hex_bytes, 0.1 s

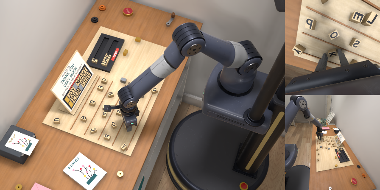R -1 1585 880, 0 100 0, -31 0 95, 36. Base. Camera 1617, 3 84 55, 100 -4 0

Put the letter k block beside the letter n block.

800800800800800800DC3800800800
